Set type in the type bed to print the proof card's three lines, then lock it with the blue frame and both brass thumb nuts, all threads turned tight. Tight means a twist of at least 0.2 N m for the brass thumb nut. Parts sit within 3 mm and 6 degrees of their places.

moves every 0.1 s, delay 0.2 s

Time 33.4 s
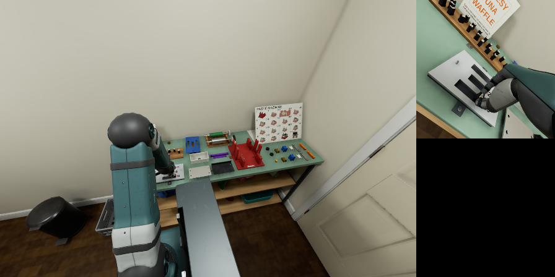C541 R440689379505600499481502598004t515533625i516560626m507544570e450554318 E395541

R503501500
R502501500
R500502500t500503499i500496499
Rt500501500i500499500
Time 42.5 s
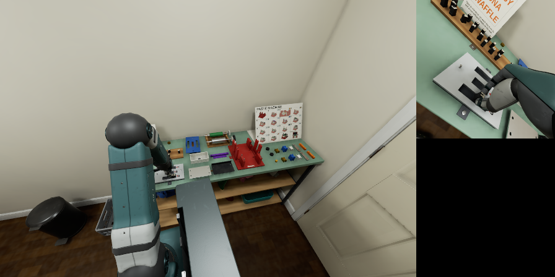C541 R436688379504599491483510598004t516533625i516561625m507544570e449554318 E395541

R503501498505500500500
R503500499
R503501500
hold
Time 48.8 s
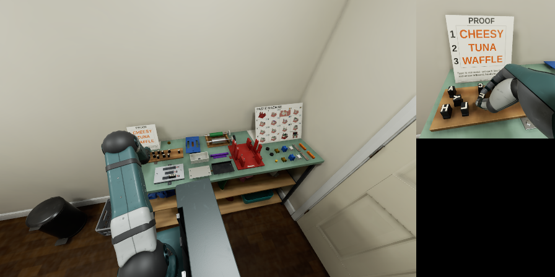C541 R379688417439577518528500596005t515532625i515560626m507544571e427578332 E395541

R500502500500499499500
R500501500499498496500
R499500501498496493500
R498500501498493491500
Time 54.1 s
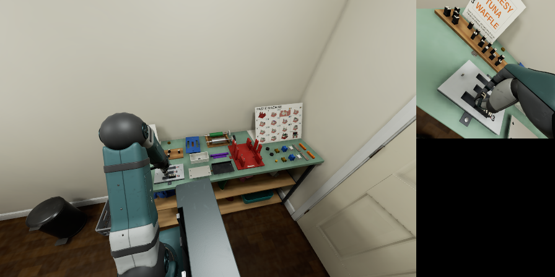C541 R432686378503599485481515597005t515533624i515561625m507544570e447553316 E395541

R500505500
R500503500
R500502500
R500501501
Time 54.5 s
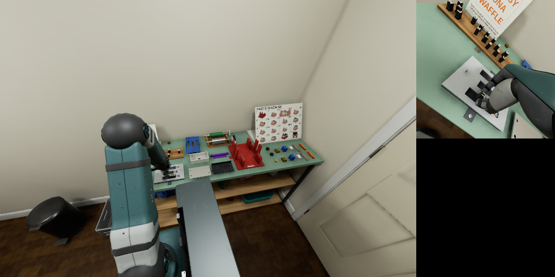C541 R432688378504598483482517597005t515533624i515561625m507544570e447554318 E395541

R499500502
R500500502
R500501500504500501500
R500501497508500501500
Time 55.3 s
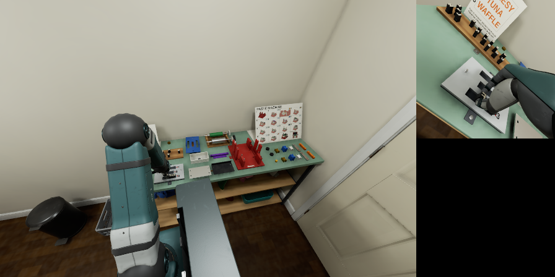C541 R432689378502600494481506598005t515533624i516561625m507544570e447554318 E395541

R504500499503500500500
R503501500
R501502500
R500502500i500498500
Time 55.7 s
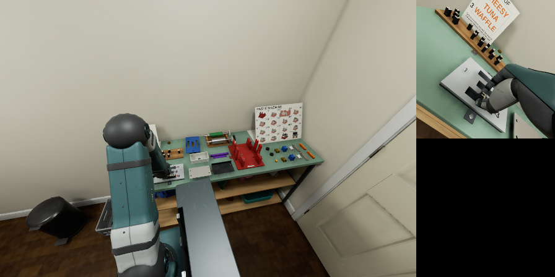C541 R434689377501600500481500598005t515533624i515561625m507544570e447554319 E395541

Rt500501500i500499500
Rt500499500i500501500
R500500500t500498500i500502500
hold
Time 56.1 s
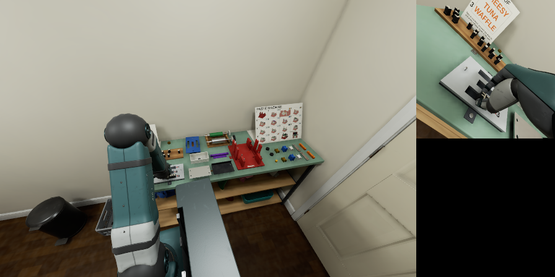C541 R434690377501600500481500598005t515532624i515561626m507544570e447555319 E395541

hold
Rt500499500m500500502
hold
Rm500499503
Rm499500502
hold
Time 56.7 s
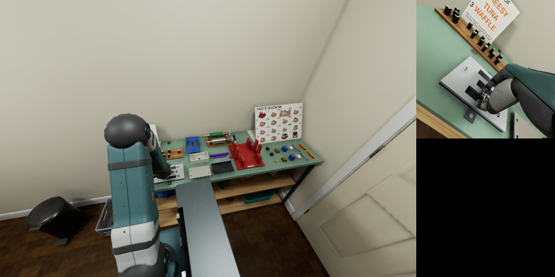C541 R434690377501600500481500598008t515530624i515563626m507544572e447555319 E395541

Rm500500501
Rm500500501
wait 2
R500490500t500498500i500503500
R497480502
R484481509500500502500t500498500
R469487518500499504500
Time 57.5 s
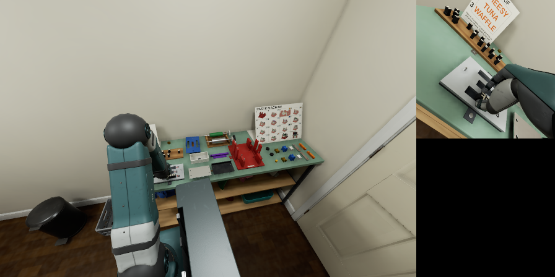C541 R433687377501600500481500598009t515529624i516564626m506544574e448552316 E395541

R460494523499499505500
R458498524499500506500
R457499524500501506500
R457500525500501506500
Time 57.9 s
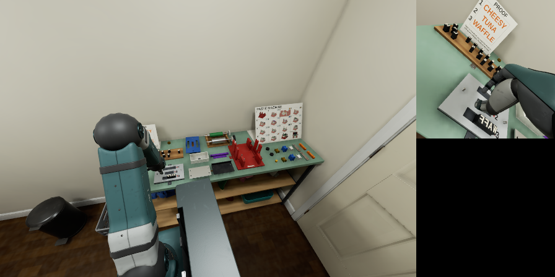C541 R420682385495600499481500598011t515528624i516566626m506544574e442554317 E395541

R456501525499501506500
R457500524499501506500
R457500523499502506500
R458500523499502506500
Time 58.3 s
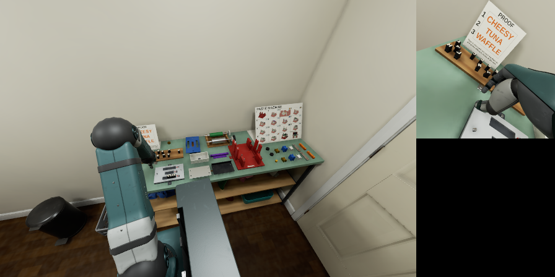C541 R401683397486599498482500598012t515528624i516566626m506544574e434561322 E395541

R461500522499502505500
R467500518499502505500
R477500512
R486500508500501502500
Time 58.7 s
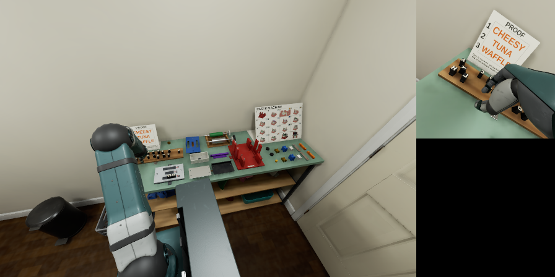C541 R383683407479598496485501599012t515528624i516566626m506544574e428569326 E395541

R493499504
R498500501501500501500
hold
hold
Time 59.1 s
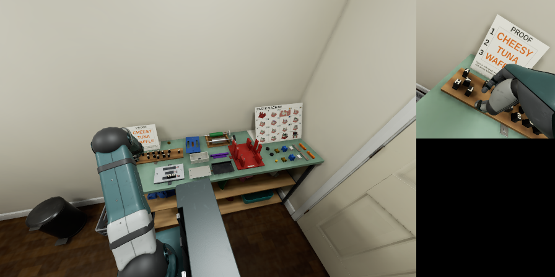C541 R378682410476597496486500599012t515528624i516566626m506544574e426571327 E395541

R493500502500499500500i499499500
R486501505500498500500
R482503506500498500500
R482504506500498500500
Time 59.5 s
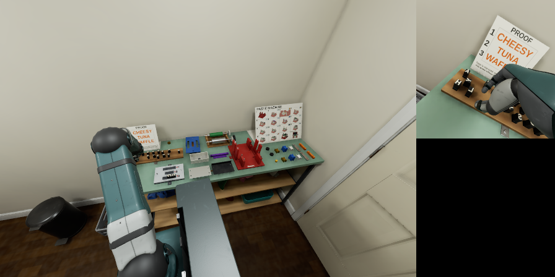C541 R376683410476597496485500599011t515528624i515565626m506544574e425573327 E395541

R488507504
R495509501
R499509500
R500508500
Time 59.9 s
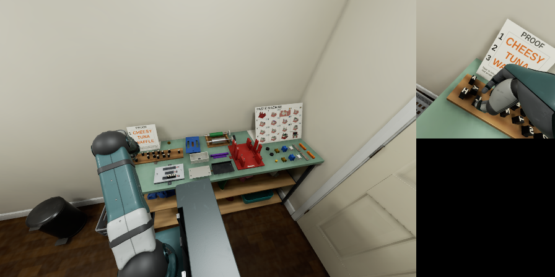C541 R370685412476597496483500598011t515528624i515565626m506544574e422577329 E395541

R501506500
hold
hold
Rt500505500i501494500
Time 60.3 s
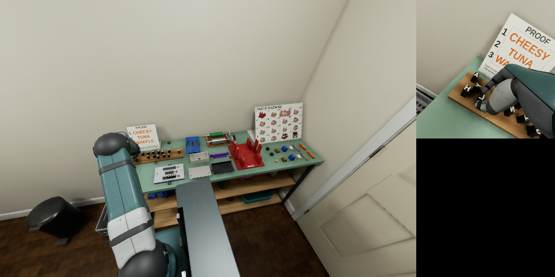C541 R370688413476597496483500598011t515528624i515565626m506544574e422579330 E395541

hold
Ri501494500
Rt500504500i501494500
Rt500502499i500496498m500500499
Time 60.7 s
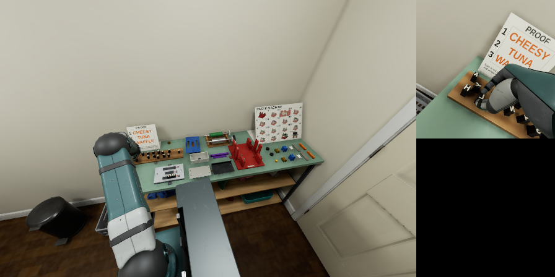C541 R370688413476597496483500598005t515532624i516561626m506544574e422578330 E395541

Ri500496498m500500498
Rm500500497
Ri500498499
Rm500500498
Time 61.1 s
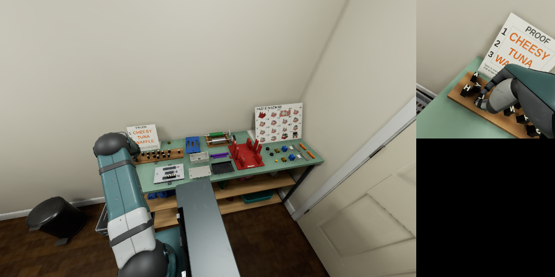C541 R370688413476597496483500598005t515531624i516559625m506544572e422578330 E395541

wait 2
R501498502
R502496504
R503499504500501500500
R502502503
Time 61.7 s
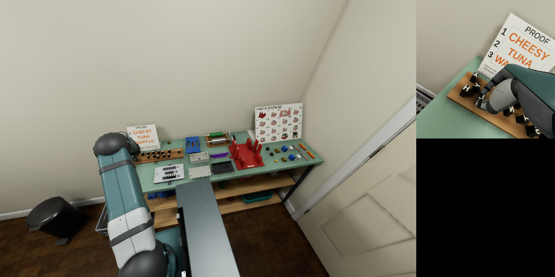C541 R370688413476597496483500599005t515531624i516559625m506544571e422578330 E395541

R501503502
R500502501
R500501500501497498500
R499501500501494495500
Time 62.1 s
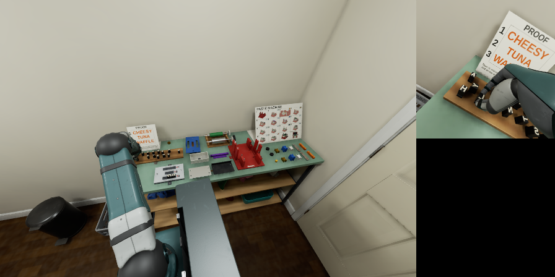C541 R371688414476597496484500599005t515531624i516559625m506544571e422579330 E395541

R499501500501492494500
R499501499502490493500
R498500499502489492500
R498500500502490493500
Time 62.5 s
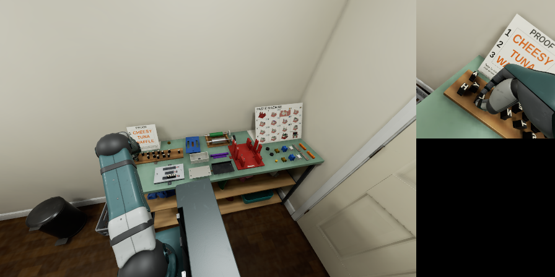C541 R371689414485599496472500596005t515531624i516559625m506544571e422580330 E395541

R499501500502491494500
R499501499503491494500
R499500499502492495500
R499500500502494496500
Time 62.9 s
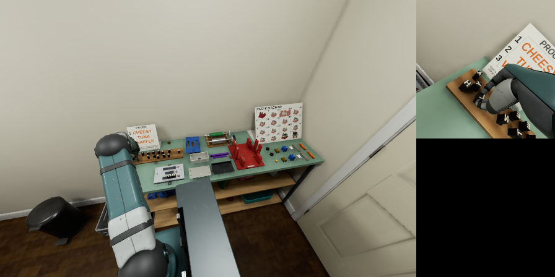C541 R371689414495600498458500591005t515531624i516559625m506544571e421581330 E395541

R499501500
hold
hold
R500499500
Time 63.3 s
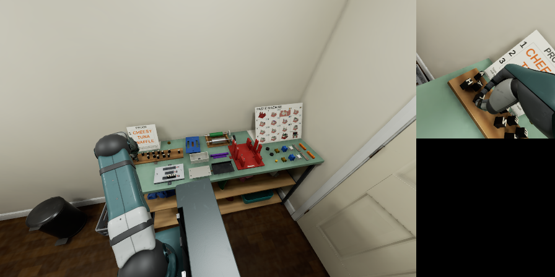C541 R370689414499600500453500588005t515531624i516559625m506544571e421581330 E395541

R500490500
R502480499
R514478493500501500500
R527481487500503500500
R537489482500504500500t501504499i500498500m500500499
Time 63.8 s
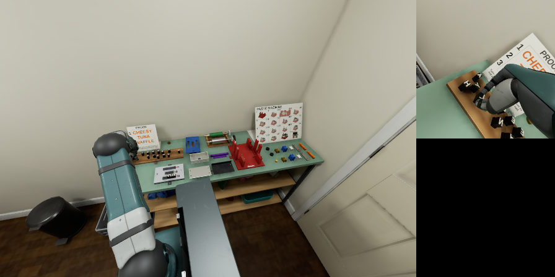C541 R371683414499600500454500589005t515531624i516559625m506544571e423575328 E395541

R542497479499505500500
R544500479499506500500
R545500479500506500500
R546500478500506499500
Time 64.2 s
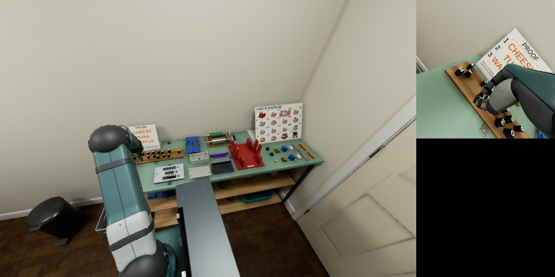C541 R388680405499600500460500592005t515532624i516560626m506544570e431564323 E395541

R545501478499506499500
R545501479499507499500
R545501480499507500500
R542502481500507500500
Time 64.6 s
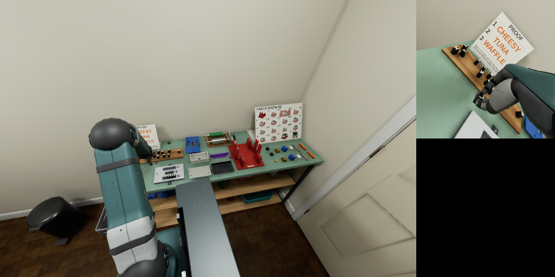C541 R407680396499600500469500595005t515532624i516560626m506544570e439556318 E395541

R538504483500506500500
R528505488499505499500
R519504492499503499500
R510503496500502500500
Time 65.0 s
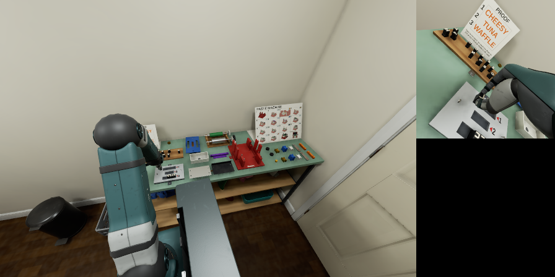C541 R424681387499600500479500598005t515532624i516560626m506544570e445553316 E395541

R504501499500501500500
hold
hold
R501501496497500499500
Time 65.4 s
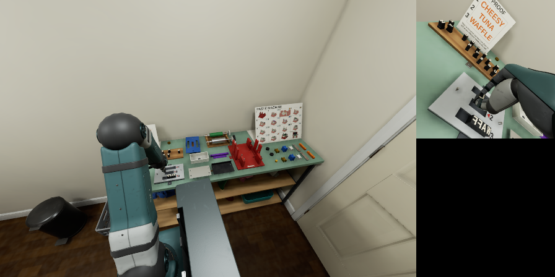C541 R427682386499600500481500598005t515532624i516560626m506544570e446553316 E395541

R502503490494500499500
R503505486492500498500
R503506485490500498500
R502507488492500498500
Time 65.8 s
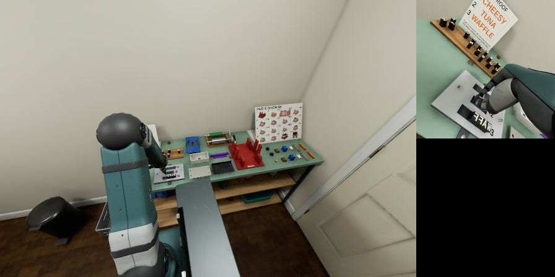C541 R428683383500600494481506598005t515532624i516560626m506544570e446552315 E395541

R501507492494500499500
R501507495
R501506498
R500505500
